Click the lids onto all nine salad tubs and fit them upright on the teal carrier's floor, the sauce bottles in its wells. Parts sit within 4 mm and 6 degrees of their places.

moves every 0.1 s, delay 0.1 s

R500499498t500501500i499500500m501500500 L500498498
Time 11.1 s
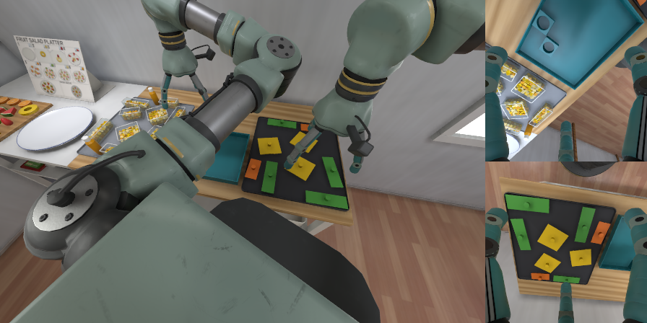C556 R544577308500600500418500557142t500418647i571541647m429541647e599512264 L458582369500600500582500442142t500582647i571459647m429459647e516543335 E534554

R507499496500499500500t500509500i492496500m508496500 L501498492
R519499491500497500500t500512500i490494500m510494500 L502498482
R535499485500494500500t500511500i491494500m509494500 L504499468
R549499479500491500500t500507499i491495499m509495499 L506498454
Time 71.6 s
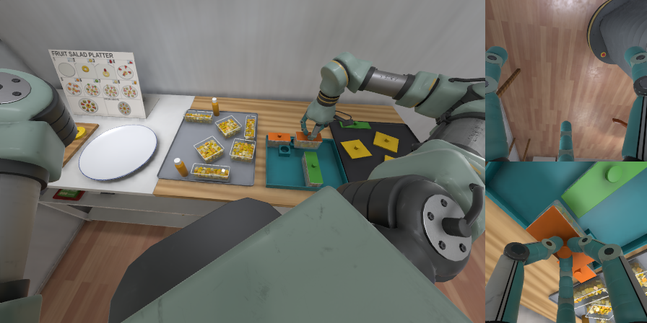C556 R567617361502600502403502475009t500487646i509505645m487507646e619554313 L383581242500600500586500551142t500582647i571459647m429459647e425539293 E469554

R499512499
R500516498
R500517498
R499517498
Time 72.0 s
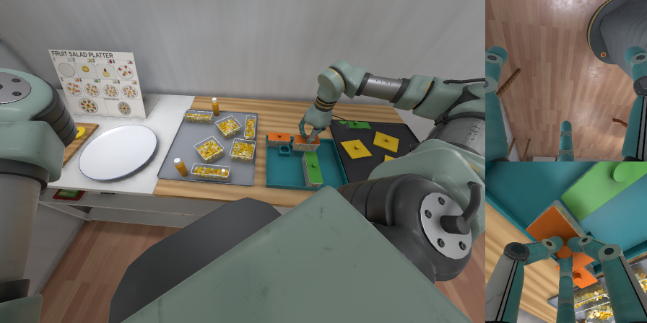C556 R567623361502600503403502474009t500487646i509505645m487507646e619555314 L383581242500600500586500551142t500582647i571459647m429459647e425539293 E469554

R499517498
R499516498
R499515498
R499513499
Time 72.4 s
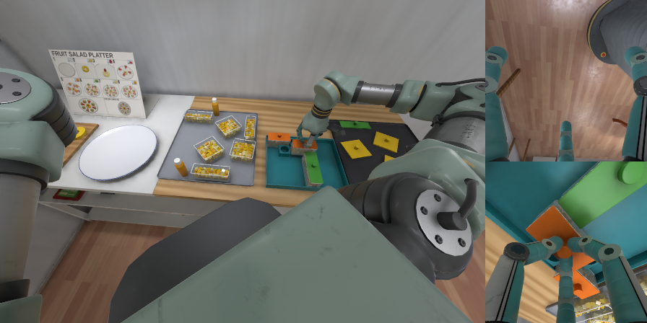C556 R567630361502600503403502474009t500487646i509505645m487507646e618555315 L383581242500600500586500551142t500582647i571459647m429459647e425539293 E469554

R500510499
R500505499
hold
hold
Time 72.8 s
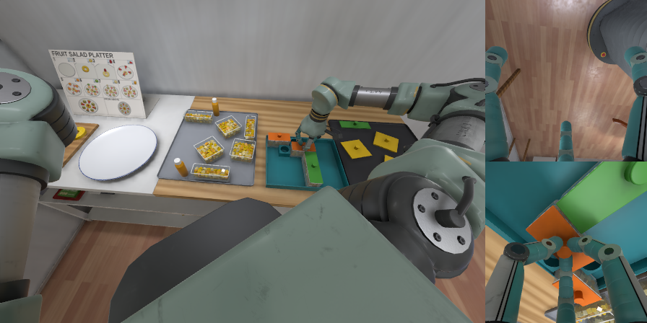C556 R567632362502600503403502474009t500487646i509505645m487507646e618555316 L383581242500600500586500551142t500582647i571459647m429459647e425539294 E469554

hold
R500499498t500516492i482490488m519487488
R500498498t500506498i493497497m507495497
R500497498t500499500i501500500m499500500
Rt500498500i502501500m498501500
Rt500497499i503501499m498501499
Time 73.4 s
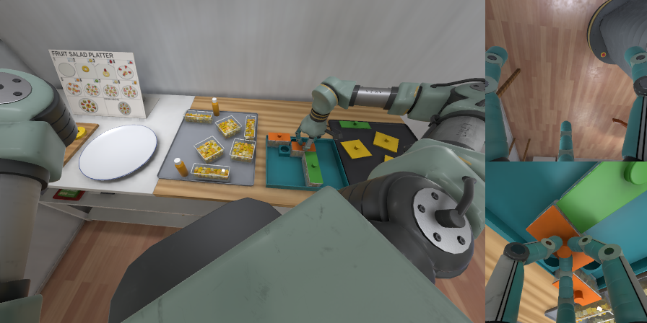C556 R567632361502600503403502474012t500486647i510505646m486508646e618555315 L383581242500600500586500551142t500582647i571459647m429459647e426539293 E469554

R500496499t500496500i503502500m497502500
R500488499t500488500i513508500m490506500
R502478499t500491500i511507501m489506500
R508474499t500494500m495503500
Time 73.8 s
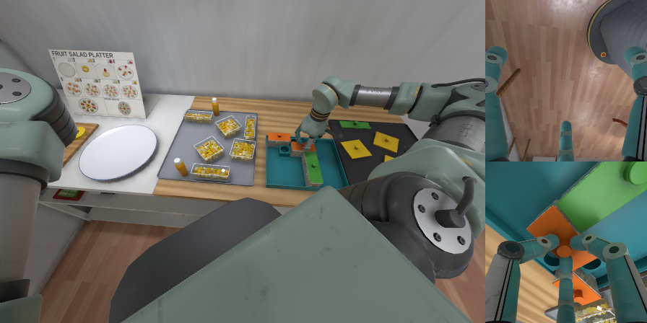C556 R567630361502600503403502474029t500476646i518510646m479512646e618555314 L383581242500600500586500551142t500582647i571459647m429459647e425539293 E469554

R518477500
R533485502
R547493504499500500500
R557499505
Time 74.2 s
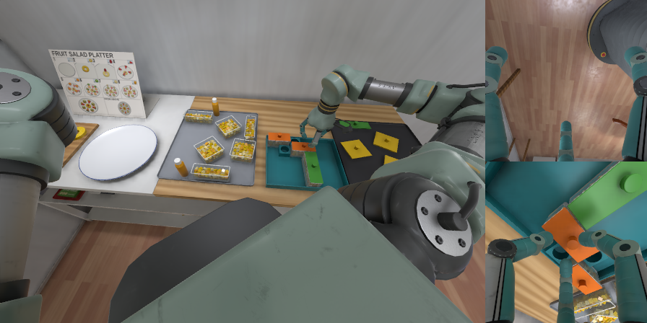C556 R573624362501600503403502474038t500473646i523513646m476514646e621556310 L383581242500600500586500551142t500582647i571459647m429459647e426539293 E469554

R561503505
R561505505500500500500e511511477
R561507505
R561508505499500500500
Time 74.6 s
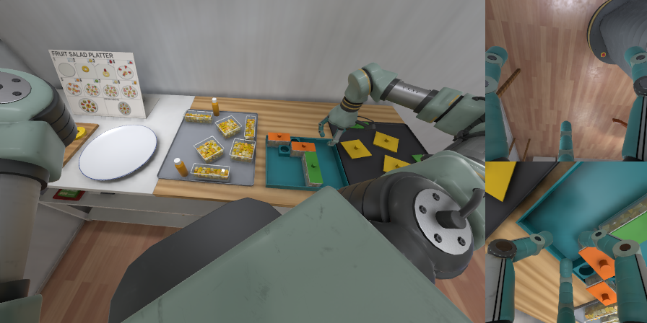C556 R593625364501600502403501474038t500473646i523513646m476513646e626559301 L383581242500600500586500551142t500582647i571459647m429459647e425539293 E469554

R561509505499500500500
R560510505
R558511505500500500500
R551514503e499502502
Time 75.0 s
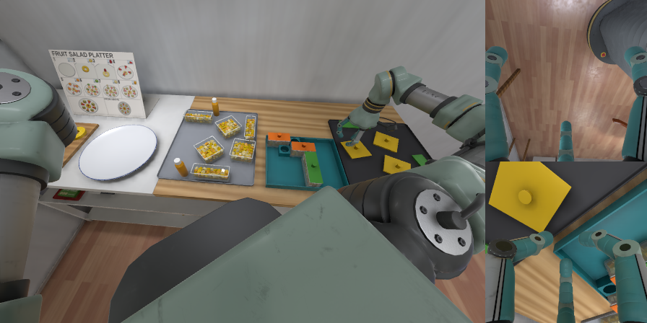C556 R614628366500600500403500474038t500473646i523513646m476513646e628561297 L382581242500600500586500551142t500582647i571459647m429459647e425539293 E469554

R542516503e497502505
R527516501e497504506
R515513501
R506509499
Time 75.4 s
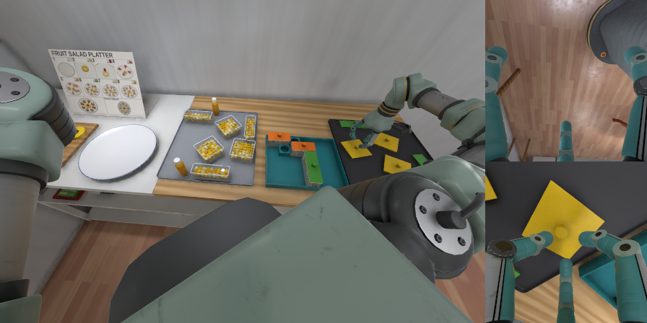C556 R630634367500600500403500474038t500473646i523513646m476513646e627561297 L382581242500600500586500551142t500582647i571459647m429459647e425538293 E469554

hold
hold
hold
R499505498t500504500i497498500m503499500
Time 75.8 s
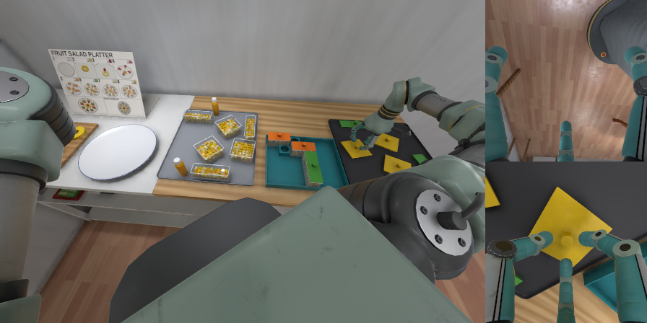C556 R632636367500600500404500474038t500473646i523513646m476513646e627561298 L382580242500600500586500551142t500582647i571459647m429459647e425538293 E469554

R498512498t500505500i496498500m503498500
R498515499t500505500i496498500m503498500
R499513499t500505500i496498500m503498500
Rt500505500i496497500m503498500
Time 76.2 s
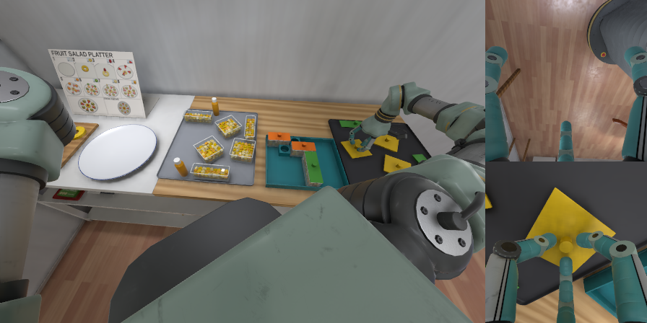C556 R631641367500600500403500474029t500478646i519511646m479512646e627561299 L382580242500600500586500551142t500582647i571459647m429459647e425538293 E469554

Rt500505500i496497500m503498500
Rt500505500i496497500m503498500
Rt500505500i496498500m503498500
Rt500505500i496498500m504498500
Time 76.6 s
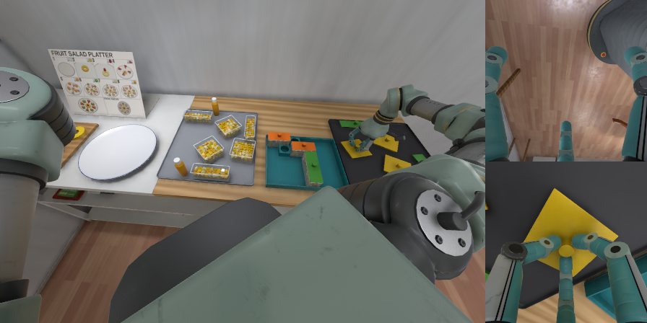C556 R632642367500600500403500474017t500485647i514508647m483509646e626562300 L382580242500600500586500551142t500582647i571459647m429459647e425538293 E469554

Rt500505500i496498500
Rt500499500i500499500m504498501
Rt500505497i494496496m505497497
Rt500513493i484490490m515491491
R499497498t500521488i475486483m523487484
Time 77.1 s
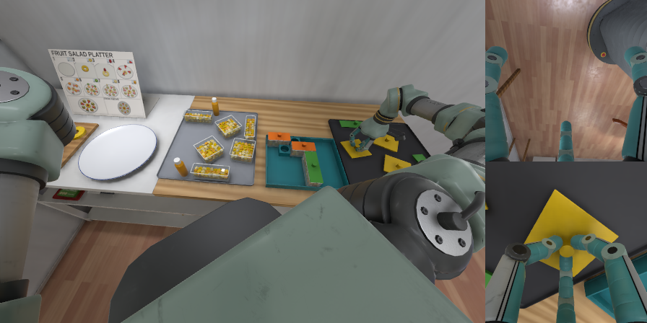C556 R632642367500600500403500474013t500487647i512507646m486508646e626562300 L382581242500600500586500551142t500582647i571459647m429459647e425538293 E469554

R498486499t500521488i475486482m524487483
R495474499
R482466502500498500500
R468466504500497500500m524486483
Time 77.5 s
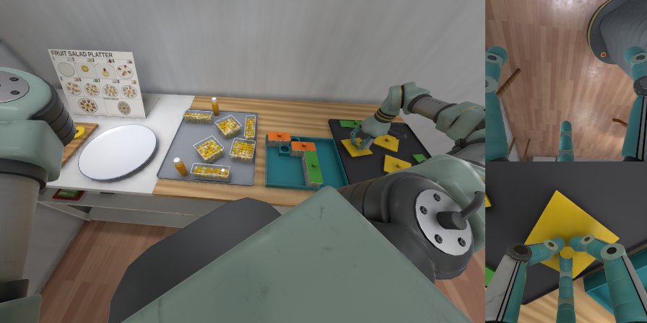C556 R630637367500600501404500474010t500490646i511507646m487508646e627561298 L382580242500600500586500551142t500582647i571459647m429459647e425538293 E469554

R452471508500496500500
R442477511500496500500
R436481512500495500500
R434482513500495500500
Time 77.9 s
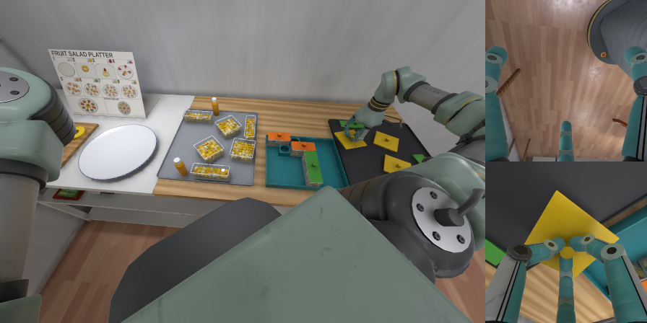C556 R617629370500600501405500470010t500490646i511507646m487507646e626559301 L382581242500600500586500551142t500582647i571459647m429459647e425538293 E469554

R435482512500495500500
R435483512500495500500
R435484512500495501500
R434487512499495501500e472485538
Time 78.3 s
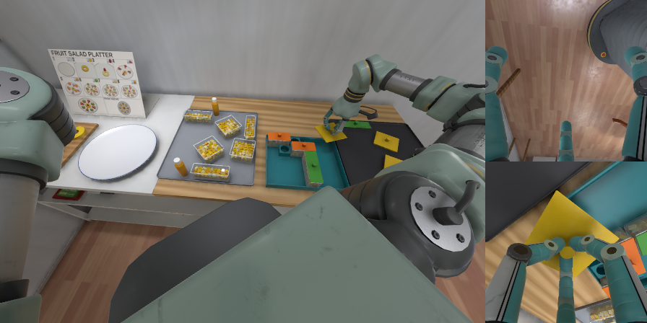C556 R594623376501600501407501464010t500490646i511507646m487507646e621556310 L382581242500600500586500551142t500582647i571459647m429459647e425538293 E469554

R434491512500495501500e468483539 Le502501501
R433494512500495500500
R433497512500495500500
R433497512500495500500
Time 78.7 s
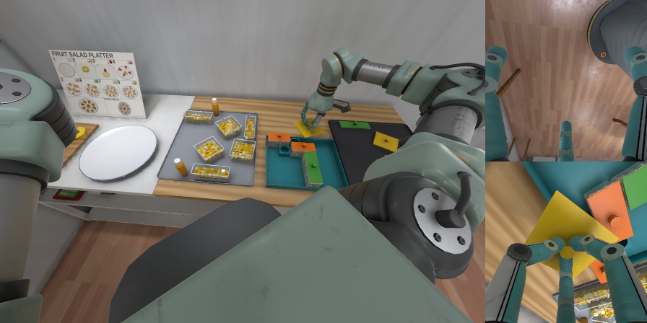C556 R571621381500600500409500458010t500490646i511507646m487507646e611551323 L383581242500600500586500551142t500582647i571459647m429459647e425539293 E469554

R433498512500495501500
R433498512501495501500
R433498511500495500500
R433498512501495500500
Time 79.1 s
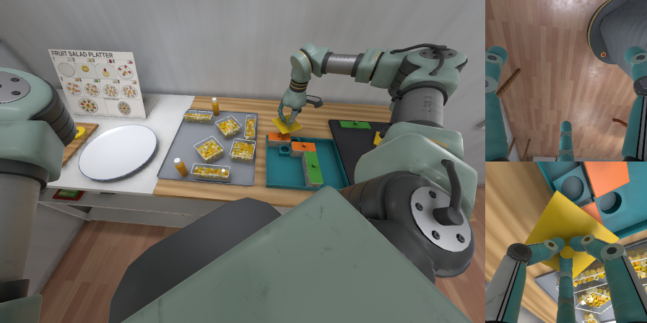C556 R545620386500600500412500452010t500490646i511507646m487507646e592547339 L383581242500600500586500551142t500582647i571459647m429459647e426538293 E469554

R433499512500495500500
R433500512501495501500
R433501512500495501500
R433502512501495501500
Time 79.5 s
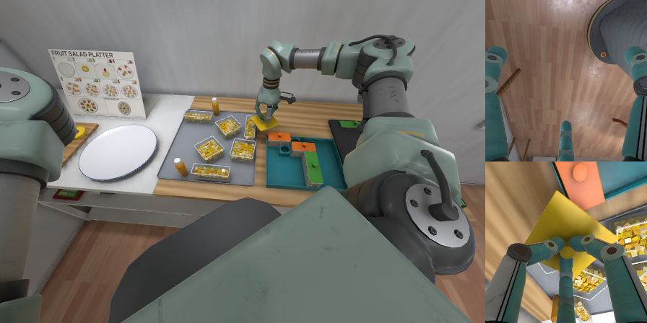C556 R525621391501600500415501448010t500490646i511507646m487507646e577547346 L383581242500600500586500551142t500582647i571459647m429459647e426538293 E469554

R433502512501495500500
R434503511501495500500
R439503510500495500500
R447505509500496500500
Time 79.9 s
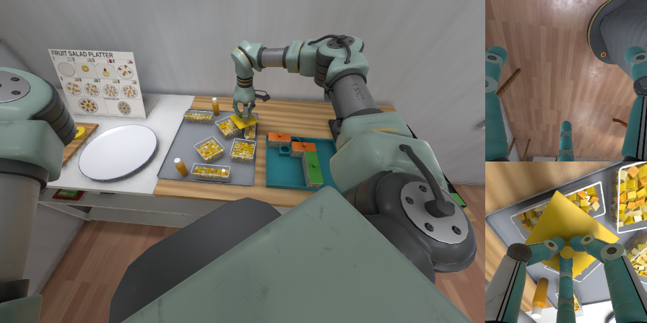C556 R501622396500600500418500443010t500490646i511507646m487507646e555548352 L383581242500600500586500551142t500582647i571459647m429459647e426538293 E469554

R463509505501497500500
R478511503
R491508500
hold
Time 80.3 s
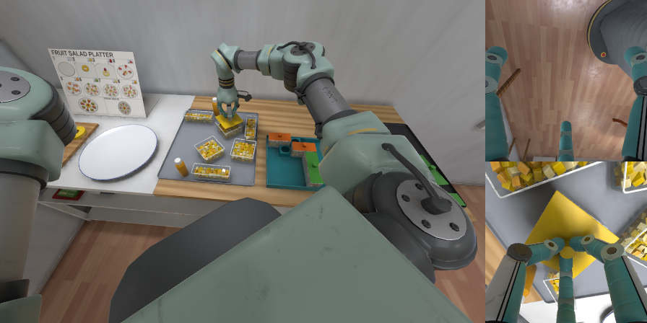C556 R487625399501600500421501439010t500490646i511507646m487507646e539552352 L383581242500600500586500551142t500582647i571459647m429459647e427538293 E469554

hold
R500499498
hold
hold
hold
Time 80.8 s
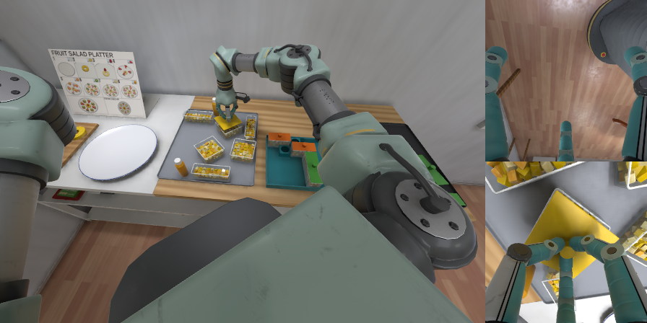C556 R486627399500600501421501439010t500490646i511507646m487507646e537553352 L383581242500600500586500551142t500582647i571459647m429459647e426538293 E469554

R501502498500499500500
R502505498500498500500
R502510499
R501512499500499499500
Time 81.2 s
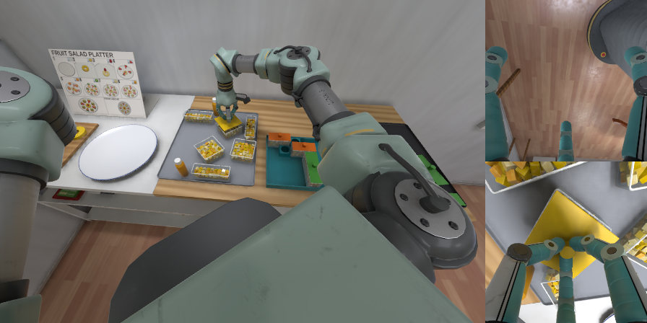C556 R486628399500600501421501438010t500490646i511507646m487507646e537553352 L383581242500600500586500551142t500582647i571459647m429459647e426538293 E469554

R500513498t500518489i476486483m525486482
R500513498
R501512498
R501513498
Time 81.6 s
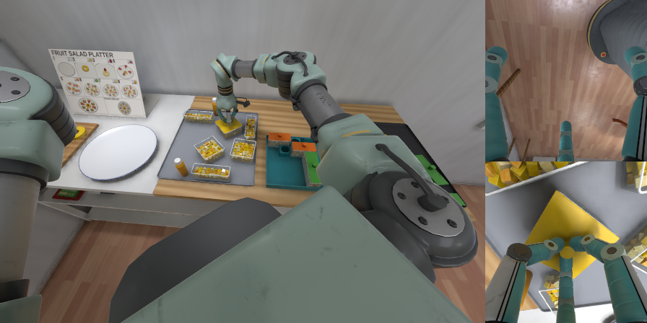C556 R486632400501600501422501438010t500490646i511507646m487507645e536556353 L383581242500600500586500551142t500582647i571459647m429459647e426538293 E469554

R501514498
R501513498t500519489i476486483m523487484
R501506499
R501500499
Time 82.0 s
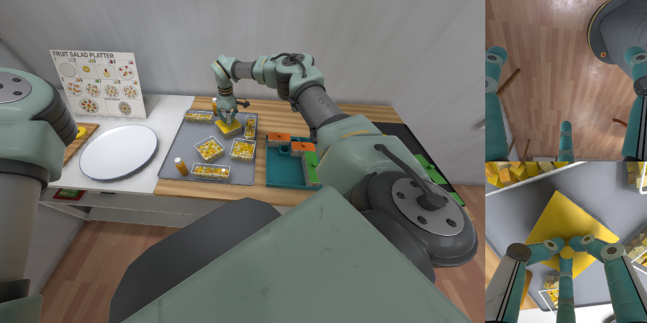C555 R486632401501600501422501438010t500489645i511506645m487507645e535557354 L383581242500600500586500551142t500582647i571459647m429459647e426539294 E469554

R501495498
R501490498
R501486498
R501484498
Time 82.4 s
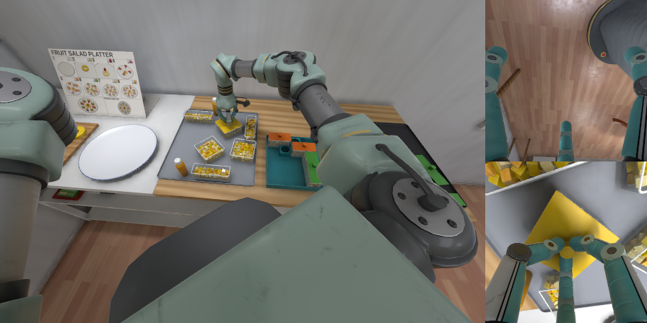C556 R486631399502600500422501438010t500489646i511506645m487507645e536556352 L383581242500600500586500551142t500582647i571459647m429459647e426538293 E469554

R501488497
hold
R500495498
hold
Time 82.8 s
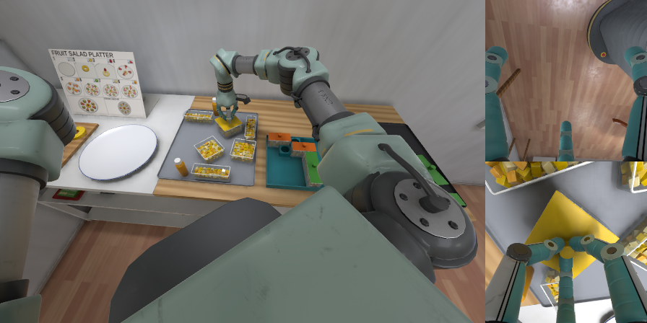C556 R486628399501600501422501438010t500489646i511506645m487507645e537554353 L383581242500600500586500551142t500582647i571459647m429459647e426538293 E469554

hold
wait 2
R501498497
R501498497
hold
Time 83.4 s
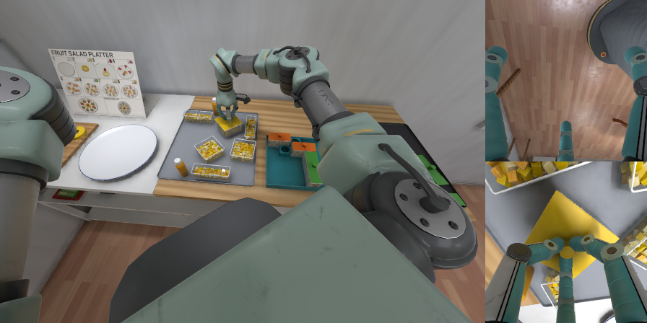C556 R486628399501600500422501438010t500489646i511506645m487507645e537553352 L383581242500600500586500551142t500582647i571459647m429459647e426538293 E469554

hold
R500484498
R501471498
R504462496500499501500
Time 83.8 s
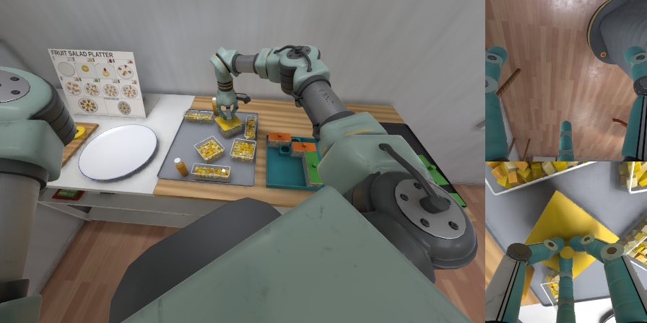C556 R486625399501600500422501438010t500489646i511506645m487507645e538551352 L383581242500600500586500551142t500582647i571459647m429459647e426538293 E469554

R510463491500497500500
R523471483500494500500
R537479474500491500500
R549486467500489500500
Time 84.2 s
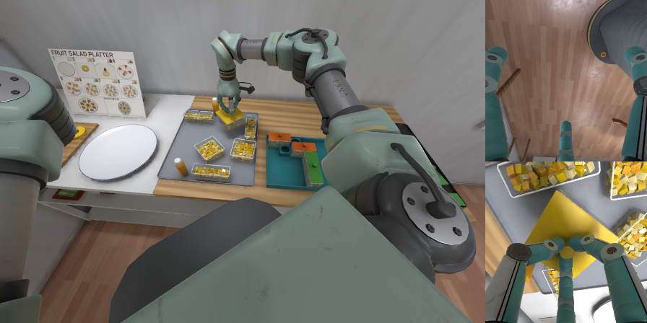C556 R493614395501600501426501433010t500489646i511506645m487507645e549544352 L383581242500600500586500551142t500582647i571459647m429459647e426538293 E469554

R554488463500487500500e563487491
R556489462500486500500e562489487
R556490461499486500500
R556491460499486500500
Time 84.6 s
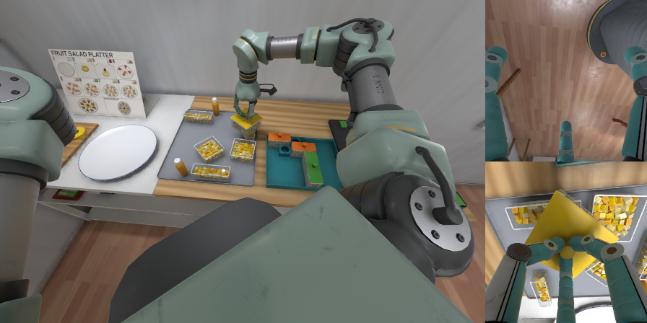C556 R509612384501600502436502423010t500489646i511506645m487507645e566540349 L383581242500600500586500551142t500582647i571459647m429459647e426538293 E469554

R556493460499486499500
R557495460500486499500
R557497461500486499500
R557498461500486500500
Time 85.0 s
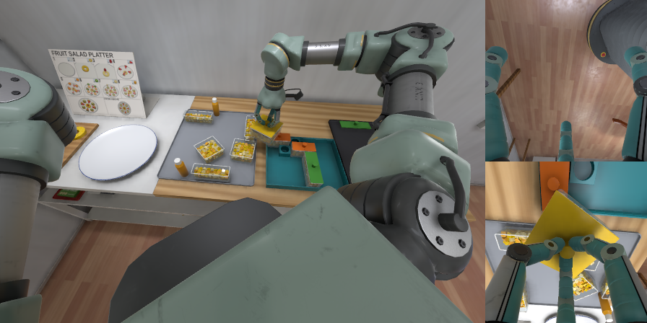C556 R529610370501600502450502414010t500489646i511506645m487507645e589540340 L383581242500600500586500551142t500582647i571459647m429459647e426538293 E469554

R556498461499486500500
R556498461499486500500
R556498461499486499500
R556498461500486499500
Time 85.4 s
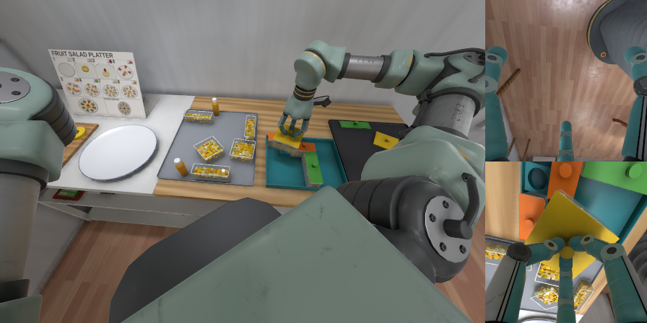C556 R551610355500600501467501406010t500489646i511506645m487507645e613549321 L383581242500600500586500551142t500582647i571459647m429459647e425538293 E469554

R556498461500486499500
R557498461500486499500e536540440
R557498461500486499500e530537438
R555498462500486499500e525531437
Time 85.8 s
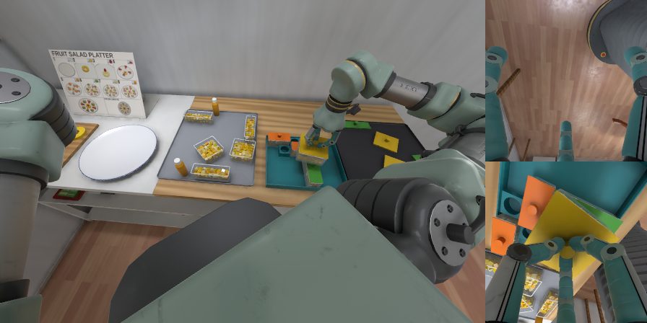C556 R571610342500600502484502401010t500489646i511506645m487507645e626563299 L383581242500600500586500551142t500582647i571459647m429459647e425539293 E469554

R552499464499487499500
R544503470499489499500
R535509476499492499500
R522514485500495499500
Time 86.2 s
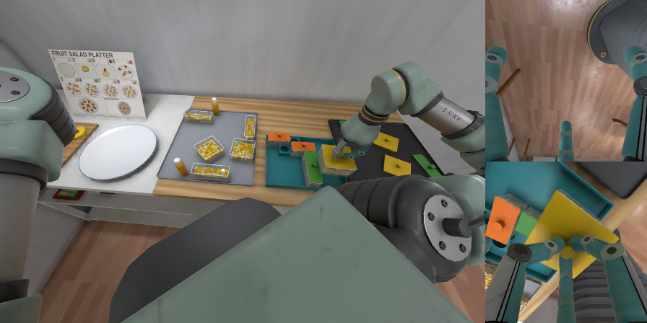C556 R585611332500600502497502400010t500489646i511506645m487507645e631568283 L382581242500600500586500551142t500582647i571459647m429459647e425538294 E469554

R511515492
R504510497
R501504498
hold
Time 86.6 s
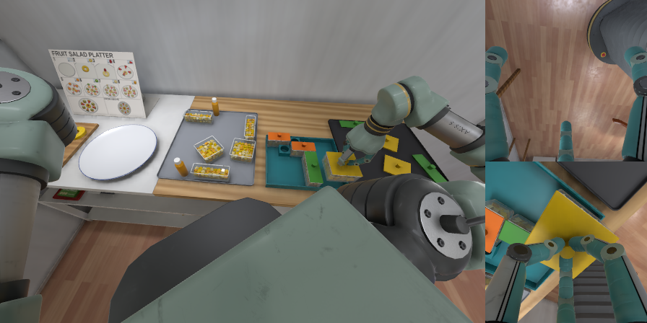C556 R590616329500600502500502400010t500489646i511506645m487507645e633570274 L382581242500600500586500551142t500582647i571459647m429459647e425538294 E469554

hold
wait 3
R499498500
hold
hold
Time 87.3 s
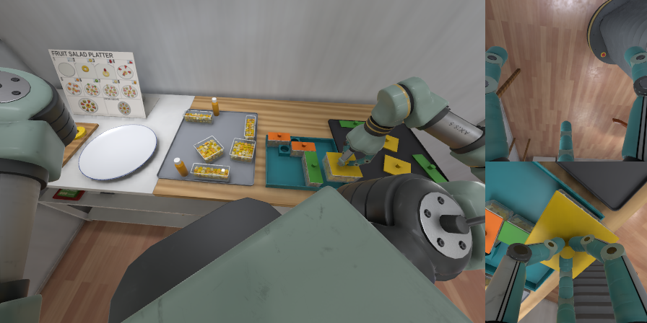C556 R590616329501600502500502400010t500489646i511506645m487507645e633570274 L382581242500600500586500551142t500582647i571459647m429459647e425538294 E469554

hold
R499504499500499500500e499505501
R499510499e498508501
R499516499
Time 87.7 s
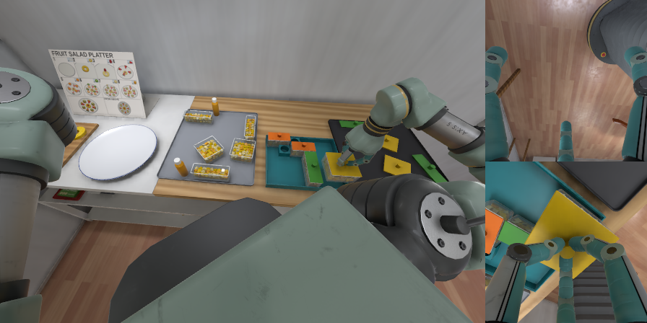C556 R589618329501600501500501400010t500489646i511506645m487507645e633570275 L382581242500600500586500551142t500582647i571459647m429459647e425539294 E469554

R499518499
R499518498
R499518498
R499518498
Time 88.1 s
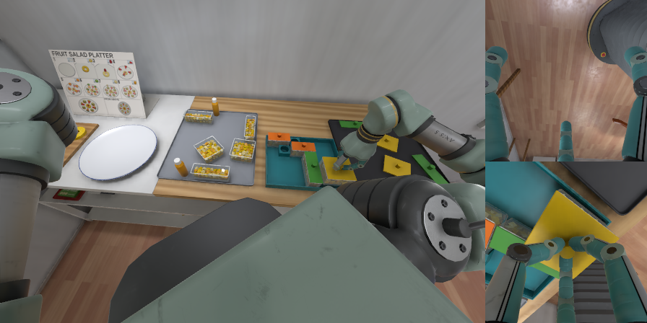C556 R589625329501600501501501400010t500489646i511506645m487507645e632573274 L382581242500600500586500551142t500582647i571459647m429459647e425539294 E469554

R499517498
R500514498
R500510498
R500505499
